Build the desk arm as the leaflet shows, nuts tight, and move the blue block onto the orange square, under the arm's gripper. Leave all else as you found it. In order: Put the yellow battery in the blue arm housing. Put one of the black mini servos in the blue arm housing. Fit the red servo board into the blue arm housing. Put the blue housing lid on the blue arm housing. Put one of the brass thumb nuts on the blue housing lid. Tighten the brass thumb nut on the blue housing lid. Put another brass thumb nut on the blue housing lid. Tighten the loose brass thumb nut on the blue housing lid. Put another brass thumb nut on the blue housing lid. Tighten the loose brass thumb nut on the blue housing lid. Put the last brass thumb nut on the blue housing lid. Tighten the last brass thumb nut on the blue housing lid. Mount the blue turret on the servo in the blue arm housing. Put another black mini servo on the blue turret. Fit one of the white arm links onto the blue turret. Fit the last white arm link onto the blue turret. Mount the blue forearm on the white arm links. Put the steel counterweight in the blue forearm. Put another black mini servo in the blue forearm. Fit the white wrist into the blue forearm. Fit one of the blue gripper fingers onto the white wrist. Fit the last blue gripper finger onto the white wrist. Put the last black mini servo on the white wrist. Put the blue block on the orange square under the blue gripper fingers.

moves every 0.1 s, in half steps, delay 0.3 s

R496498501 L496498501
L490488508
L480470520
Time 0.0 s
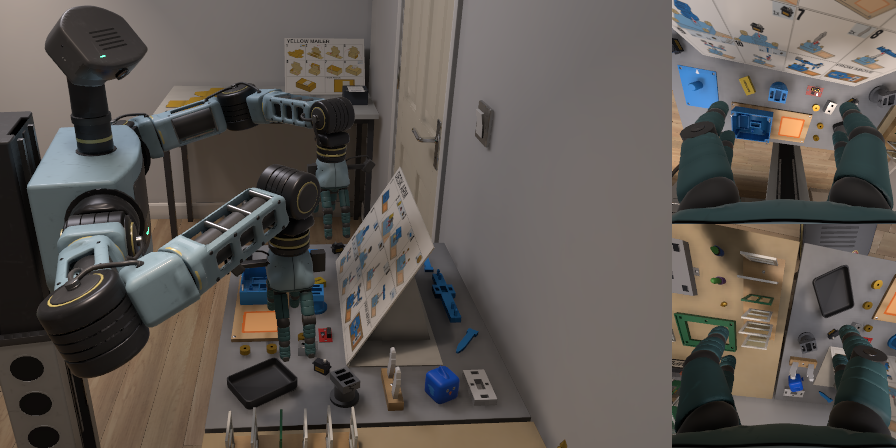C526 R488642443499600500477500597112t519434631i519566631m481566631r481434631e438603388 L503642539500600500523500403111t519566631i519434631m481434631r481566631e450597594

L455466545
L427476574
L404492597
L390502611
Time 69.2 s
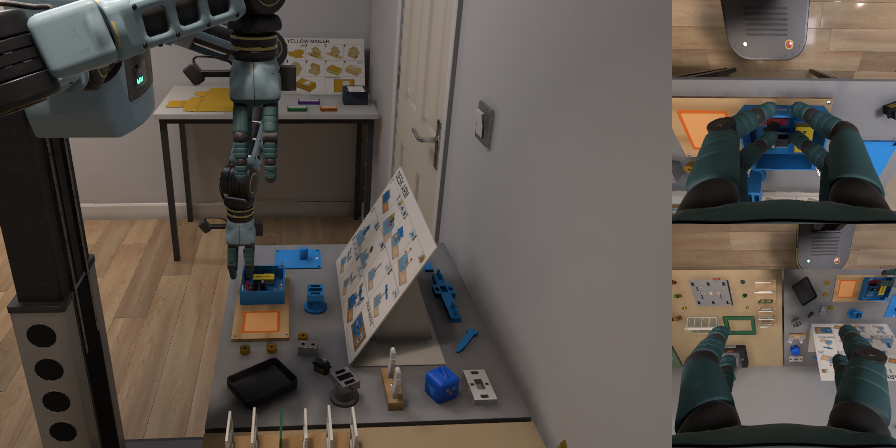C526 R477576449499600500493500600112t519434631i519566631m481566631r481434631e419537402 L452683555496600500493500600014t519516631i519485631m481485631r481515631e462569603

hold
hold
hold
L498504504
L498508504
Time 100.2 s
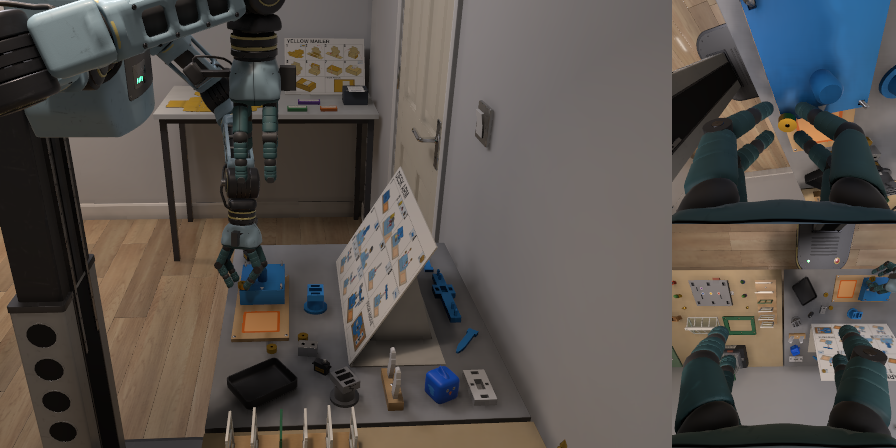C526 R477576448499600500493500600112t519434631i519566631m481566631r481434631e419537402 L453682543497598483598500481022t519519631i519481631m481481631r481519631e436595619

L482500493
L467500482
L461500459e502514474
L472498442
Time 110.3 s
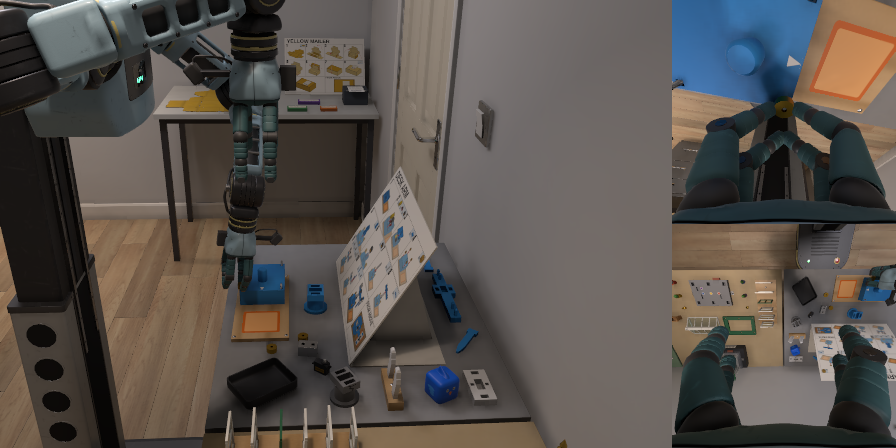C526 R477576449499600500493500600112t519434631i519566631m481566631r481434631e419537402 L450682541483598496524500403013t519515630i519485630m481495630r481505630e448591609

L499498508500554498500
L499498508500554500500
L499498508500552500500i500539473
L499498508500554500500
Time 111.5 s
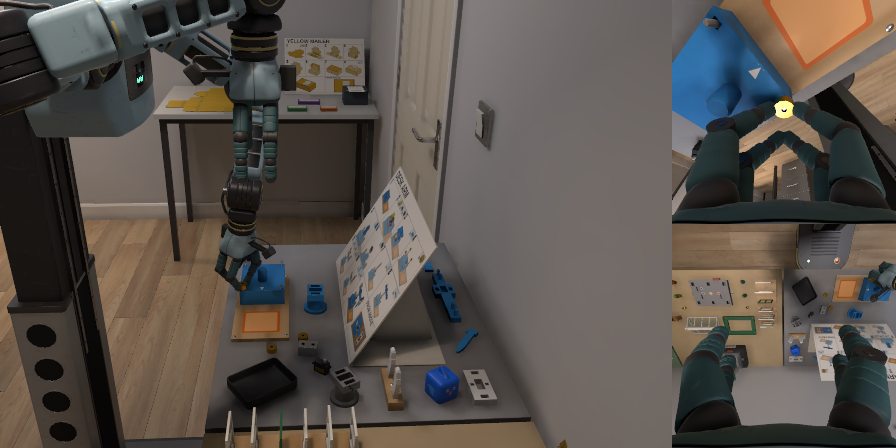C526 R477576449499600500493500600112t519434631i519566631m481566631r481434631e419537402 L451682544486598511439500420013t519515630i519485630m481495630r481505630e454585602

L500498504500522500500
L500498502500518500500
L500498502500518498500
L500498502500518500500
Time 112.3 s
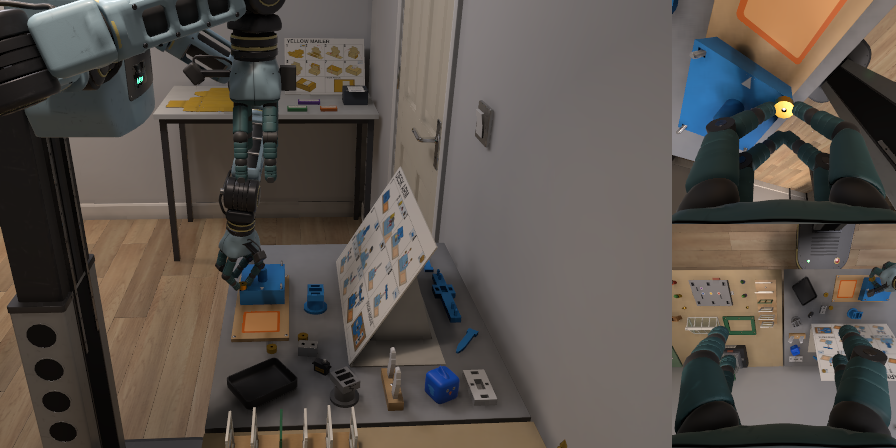C526 R477576449499600500493500600112t519434631i519566631m481566631r481434631e419537402 L452682545489598514420500440013t519515630i519485630m481495630r481505630e457583599

hold
Li501539472
Li501539472
Li501539472
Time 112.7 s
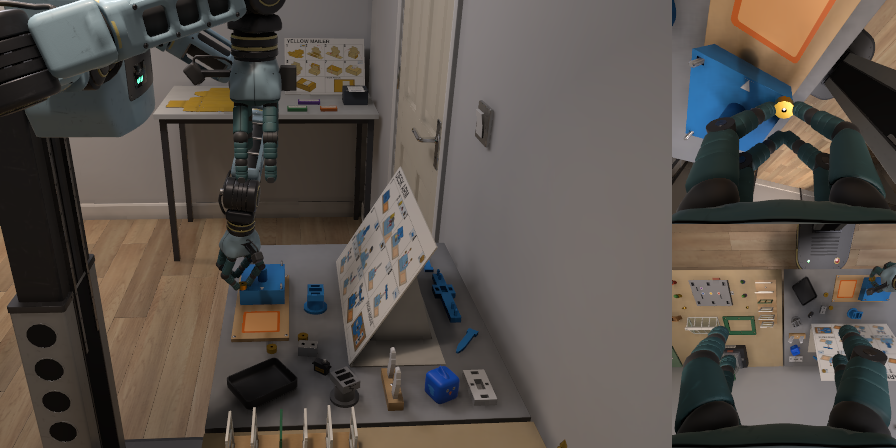C526 R477576449499600500493500600112t519434631i519566631m481566631r481434631e419537402 L452682545490598515418500442013t519515630i519485630m481495630r481505630e457583599

L498498502500502500500i501539472
L500498502500514500500i502539472
L500498504500526500500i502539472
L502500504500536500500i502539472
L502500504500540500500i502539472
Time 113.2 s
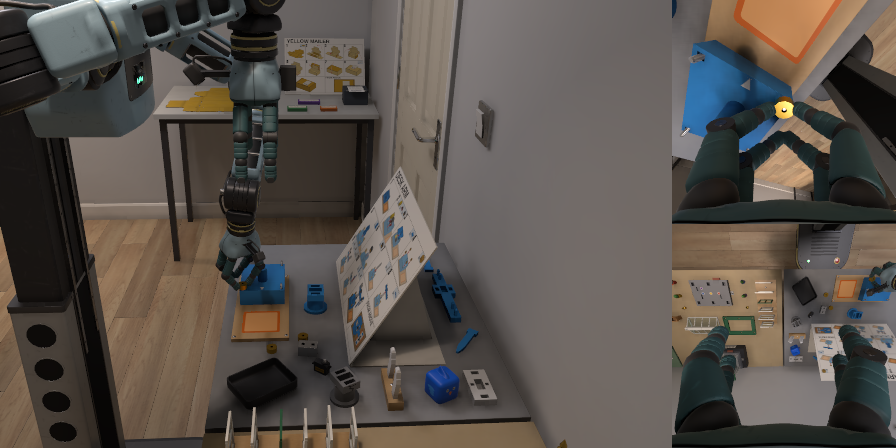C526 R477576448499600500493500600112t519434631i519566631m481566631r481434631e419537402 L452682545490598515419500441013t519515630i519485630m481495630r481505630e457583599

L502498504500534500500i502539472
Li502539472
Li502539471
Li502539471
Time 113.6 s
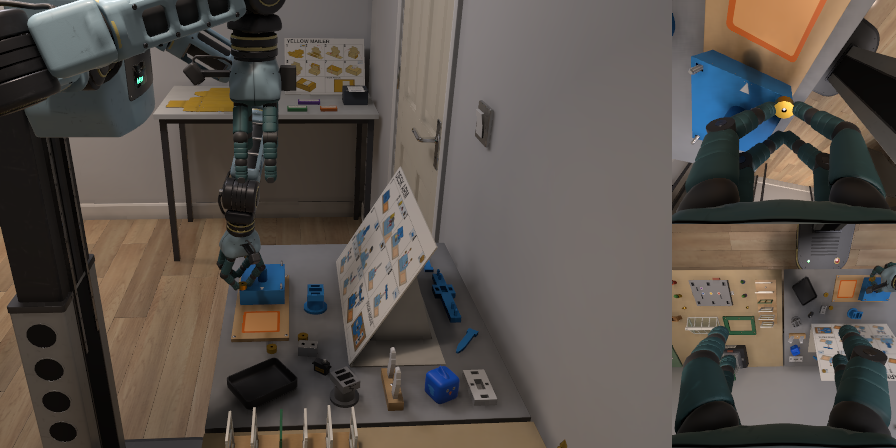C526 R477576448499600500493500600112t519434631i519566631m481566631r481434631e419537402 L452682546492598516410500456013t520515630i519485630m481495630r481505630e458582598

Li502539471
Li502539471
Li502539471
Li502539471
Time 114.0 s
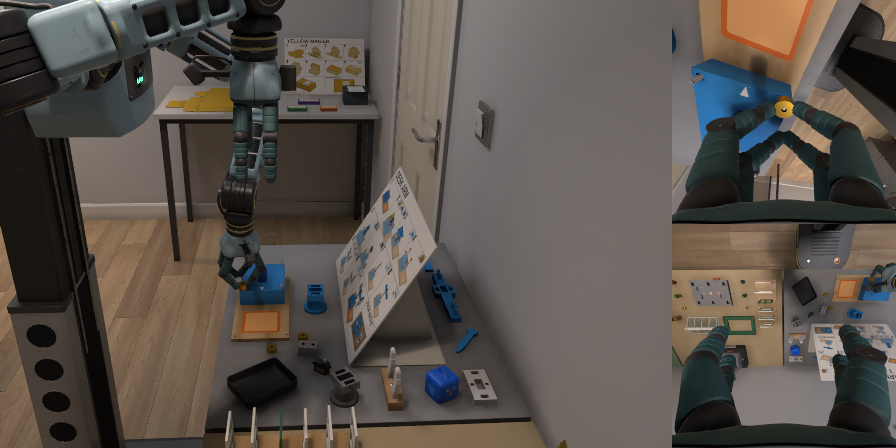C526 R477576448499600500493500600112t519434631i519566631m481566631r481434631e419537402 L453682546493598517408500461014t520515630i519485630m481495630r481505630e458582597

Lt499480491i502533479m500530478r500470478
Lt499492497i501514494m500513493r500487493
Lt500501500i500499500m500499500r500501500
Lt500503500i500497500m500497500r500503500
Lt500505500i500496500m500495500r500504500
Lt499509500i500492500m500486500r500514500
Lt499508501i500492500m500486501r500514501
Lt499502501i500497501m500488501r500512501
hold
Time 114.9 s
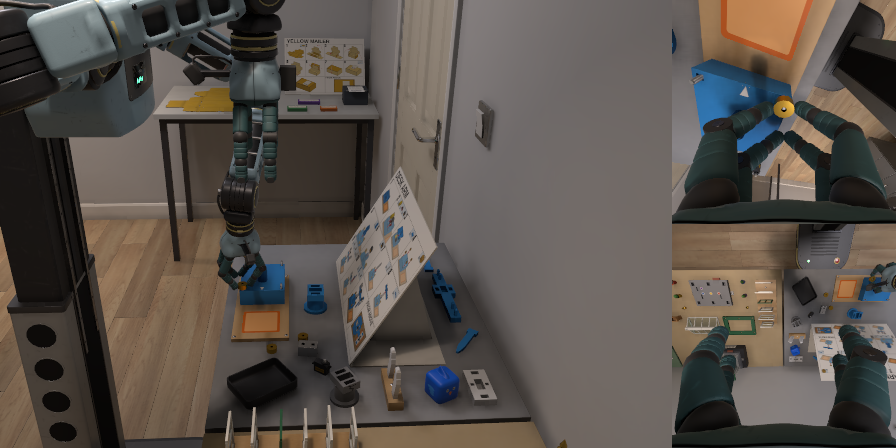C526 R477576448499600500493500600112t519434631i519566631m481566631r481434631e419537402 L453682546493598517407500462022t520519630i519481631m481491630r481509630e458582597

Li500501500r500503500
Li500501500
hold
hold
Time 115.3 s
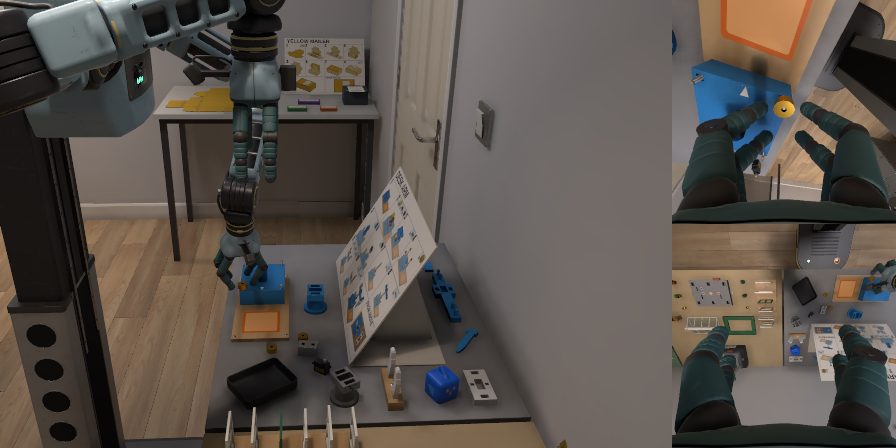C526 R477576448499600500493500600112t519434631i519566631m481566631r481434631e419537402 L453682546493598517407500462030t519523631i519476631m481478631r481522631e458582597

L502474494500482500500t500507500i500494500m500493500r500507500
L507452484500462500500
L516452465502430502500
L524470447504402504500
L531492434504382506500
L533506428504372506500i500499500
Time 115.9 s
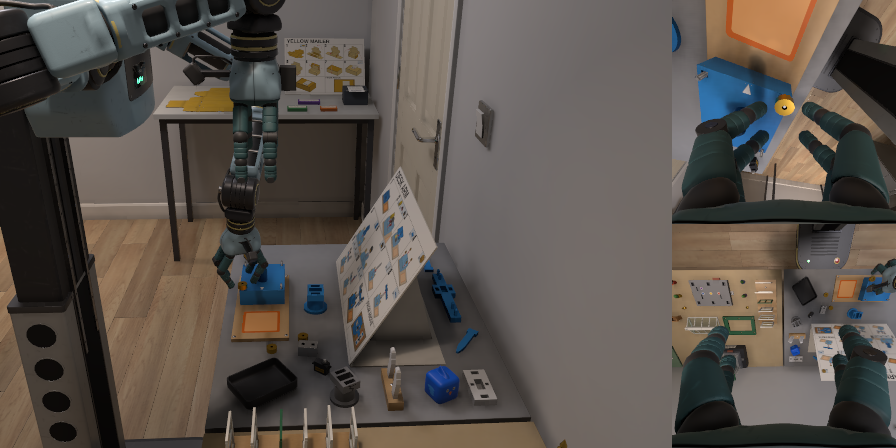C526 R477576448499600500493500600112t519434631i519566631m481566631r481434631e419537402 L453679545492598516410500456038t519528631i519473631m481473631r481527631e458581598

L535514426504370506500
L533516428502370506500
L533518428500368506500
L531518430498368506500
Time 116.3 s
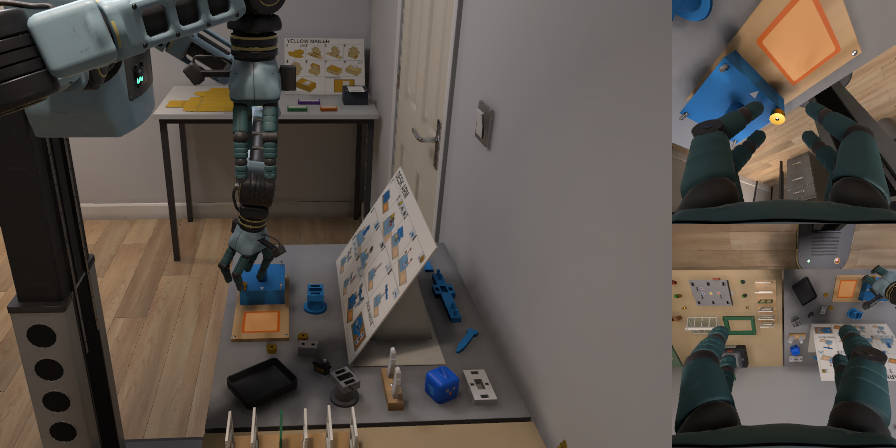C526 R477576448499600500493500600112t519434631i519566631m481566631r481434631e419537402 L458676534480598510455500410043t519530631i519471631m481471631r481529631e456585593

L531520428498368506500
L531520430496368506500
L531518428494368506500
L531518428494368504500
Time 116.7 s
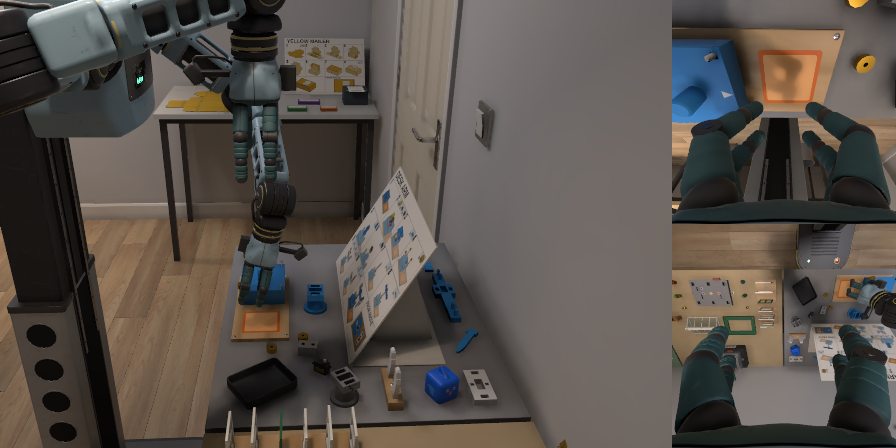C526 R477576448499600500493500600112t519434631i519566631m481566631r481434631e419537402 L462679524475597496516500401043t519530631i519471631m481470631r481530631e454589590

L531518428492368501500
L529518426492368501500
L529518426490368499500
L527516428490374499500
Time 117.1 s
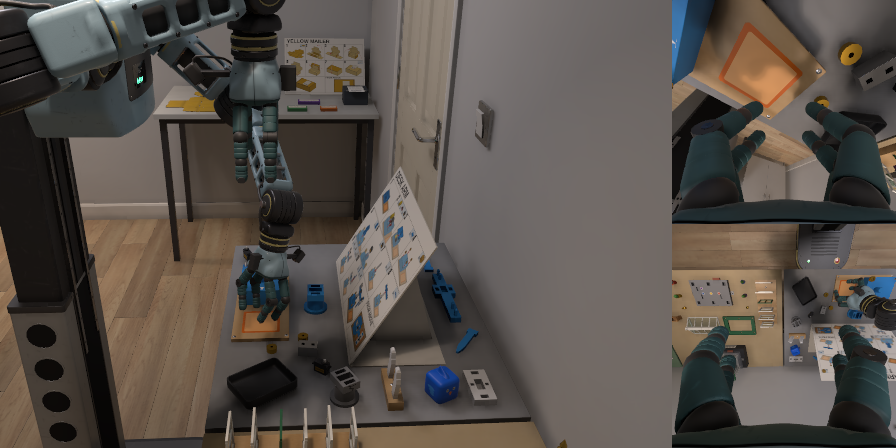C526 R477576448499600500493500600112t519434631i519566631m481566631r481434631e419537402 L468682511482596476581501442043t519530631i519470631m481470631r481530631e449594585

L520512447492408497500
hold
L503500488
hold
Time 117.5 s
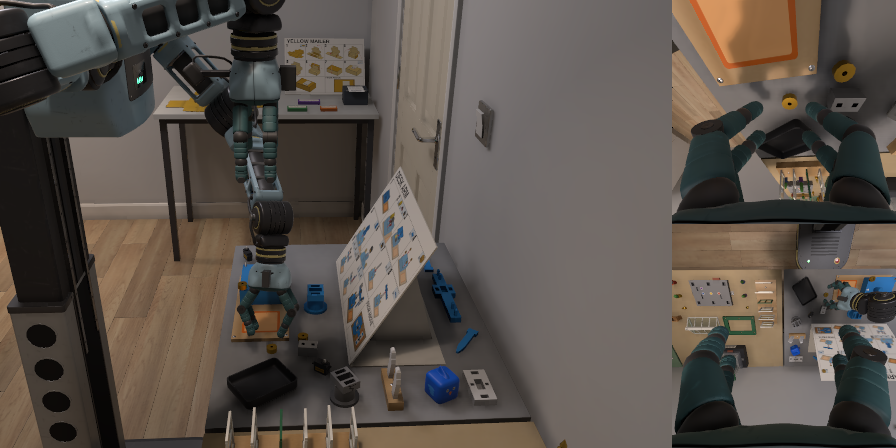C526 R477576449499600500493500600112t519434631i519566631m481566631r481434631e419537402 L473685499502594467600501507043t519530631i519470631m481470631r481530631e444598579

hold
hold
hold
L498516502500498500500t500495500i500505500m500505500r500495500
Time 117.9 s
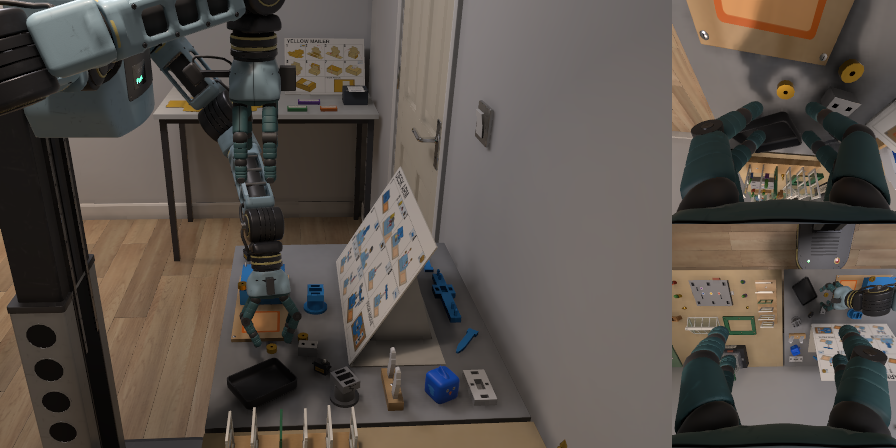C526 R477576448499600500493500600112t519434631i519566631m481566631r481434631e419537402 L475686496507594466597500523043t519530631i519470631m481470631r481530631e444599578

L500534502
L500544502t500495500i500505500m500505500r500495500
L498542502t500495500i500505500m500505500r500495500
L498528502500500498500t500495500i500506500m500505500r500495500
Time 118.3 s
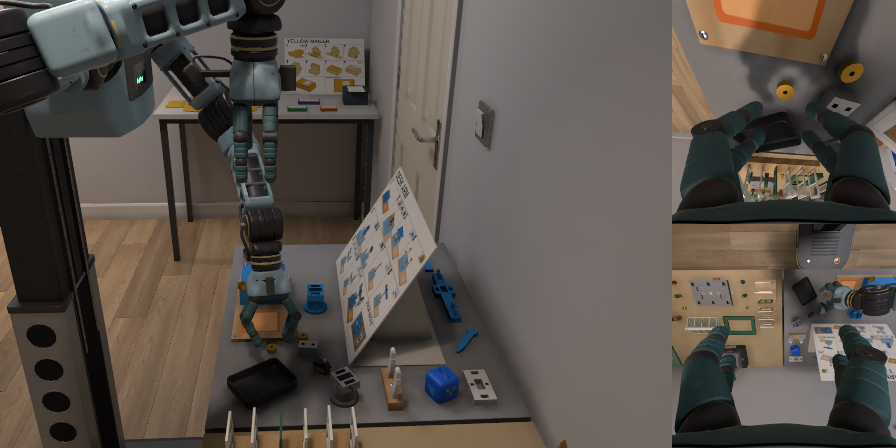C526 R477576448499600500493500600112t519434631i519566631m481566631r481434631e419537402 L475687496508594466597500523039t519528631i519472631m481472631r481528631e443599577

Lt500495500i500506500m500505500r500495500
Lt500495500i500506500m500505500r500495500
Lt500495500i500506500m500505500r500495500
Lt500495500i500506500m500505500r500495500
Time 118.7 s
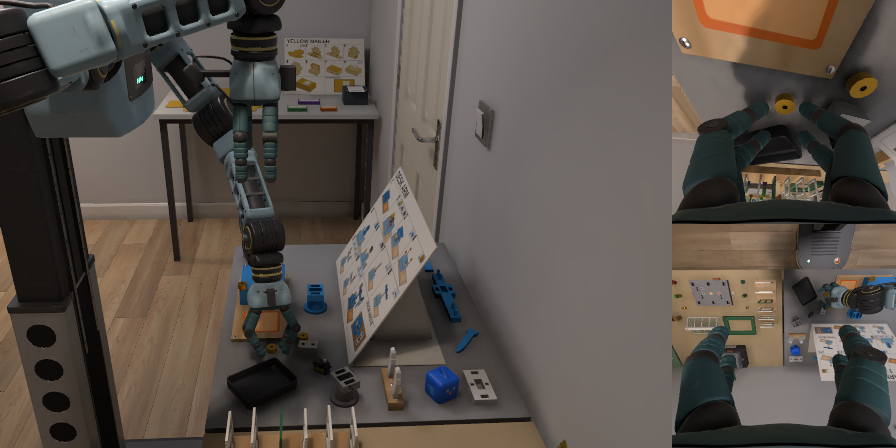C526 R477576448499600500493500600112t519434631i519566631m481566631r481434631e419537402 L475693496508594466597500523028t519522631i519477631m481477631r481523631e441600573

Lt500498500i500506500m500505500r500495500
Lt500501500i500501499m500505500r500495500
Lm500505500r500495500
Lm500505500r500495500
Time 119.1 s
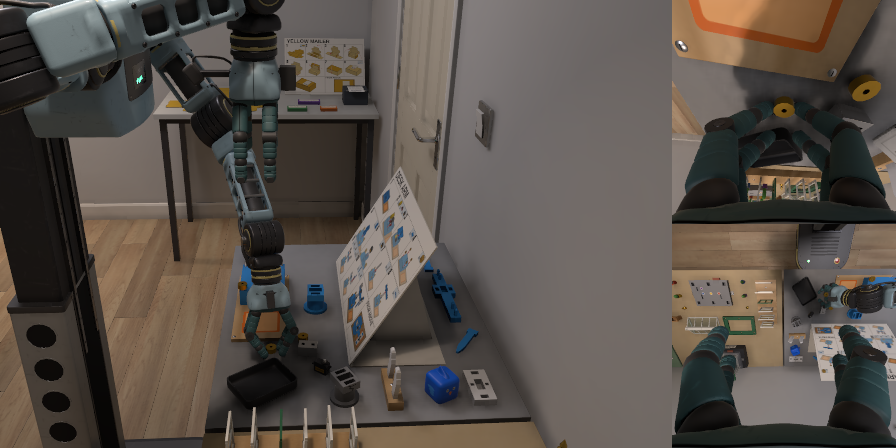C526 R477576449499600500493500600112t519434631i519566631m481566631r481434631e419537402 L475693496508594467597500523018t519517631i519482632m481484631r481516631e441600572

Lm500505500r500495500
Lm500505500r500495500
Lm500505500r500495500
Lt500497499i500504499m500503498r500497498
